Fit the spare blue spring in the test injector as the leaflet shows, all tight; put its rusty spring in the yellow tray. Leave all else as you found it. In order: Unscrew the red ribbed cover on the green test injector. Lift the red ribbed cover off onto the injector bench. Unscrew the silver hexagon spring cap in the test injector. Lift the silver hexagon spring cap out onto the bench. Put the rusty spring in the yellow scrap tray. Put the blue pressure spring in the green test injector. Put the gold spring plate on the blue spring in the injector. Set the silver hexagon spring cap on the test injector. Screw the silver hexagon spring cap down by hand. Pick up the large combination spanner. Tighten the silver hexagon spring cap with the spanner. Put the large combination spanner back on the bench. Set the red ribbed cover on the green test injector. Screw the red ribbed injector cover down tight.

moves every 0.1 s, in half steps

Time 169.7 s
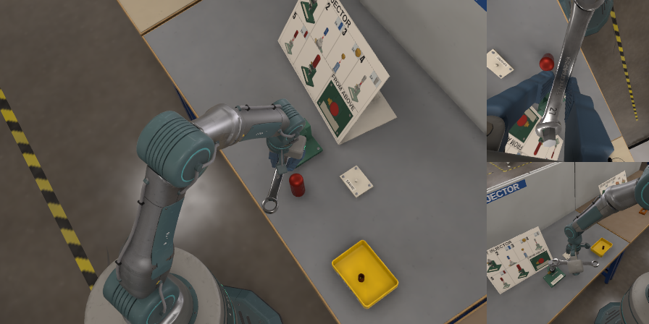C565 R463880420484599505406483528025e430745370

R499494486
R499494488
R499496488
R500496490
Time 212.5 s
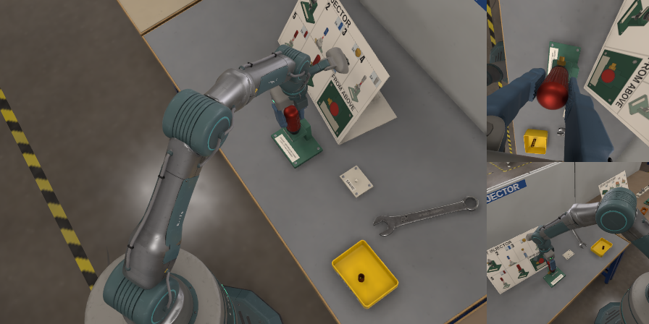C565 R478886457499600500591501542045e435765393

hold
hold
R499494497
R504482497503502499500
R506464496
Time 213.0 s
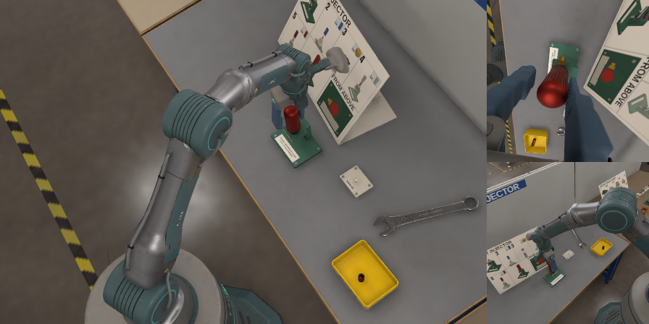C565 R478884457500600500591500542054e435764392

R504442495
R499426497500500500503
R495414496
R492414488498500499525
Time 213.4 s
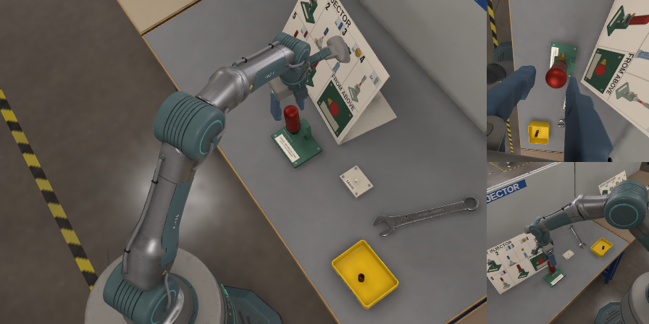C565 R479870457500600501591500541054e432758388

R486422478
R482438472500500500522
R485458475
R490476484
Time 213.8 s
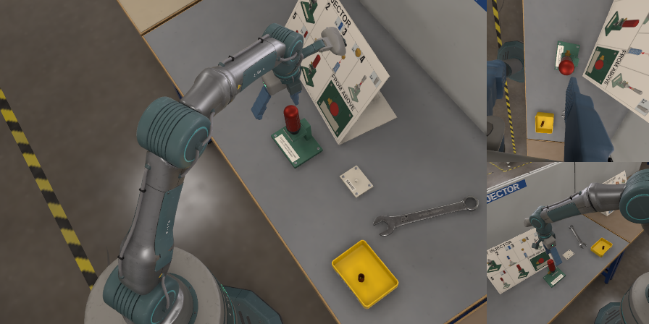C565 R476857453500600501591499541090e427750381

R495490491
hold
hold
hold
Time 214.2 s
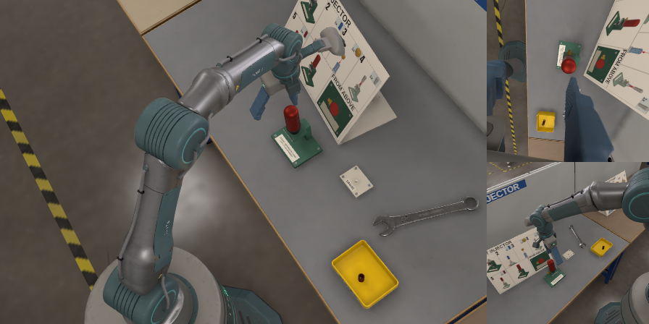C565 R476856452500600500591500541090e427749380

hold
hold
hold
hold
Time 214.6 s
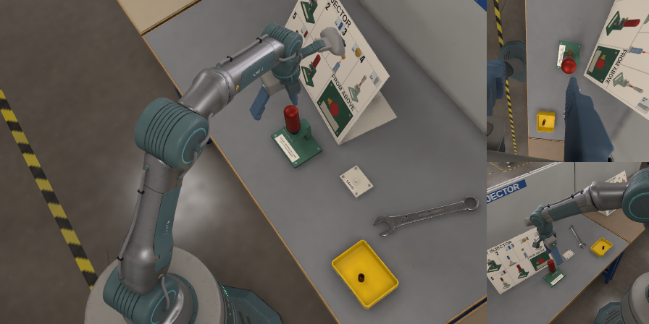C565 R476856452500600500591500541090e427749380

hold
hold
hold
hold
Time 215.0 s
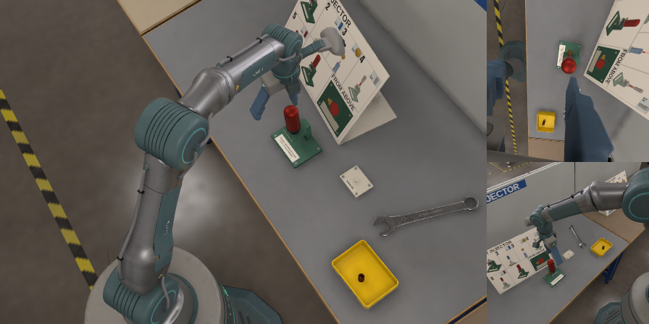C565 R476856452500600500591500541090e427749380

done
